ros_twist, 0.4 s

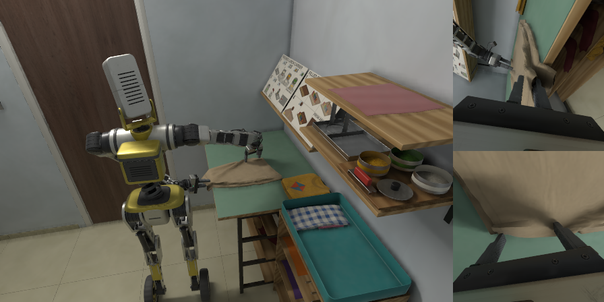R 433 -597 803, 21 7 -97, -34 94 0, 98. L 216 -272 799, 29 -92 -24, -12 21 -97, 20. Base. Camera -1072 -308 1826, 85 -6 -53, -10 -99 -5

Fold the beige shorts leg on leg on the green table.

right_twist: {linear: {x: -0.007, y: -0.003, z: 0.034}, angular: {x: -0.01, y: 0.03, z: -0.08}}
right_gripper: {position: 0.098}
left_twist: {linear: {x: -0.001, y: 0.001, z: 0.000}, angular: {x: 0.00, y: 0.05, z: 0.00}}
left_gripper: {position: 0.020}
cmd_vel: {linear: {x: 0.000, y: 0.000}, angular: {z: 0.000}}
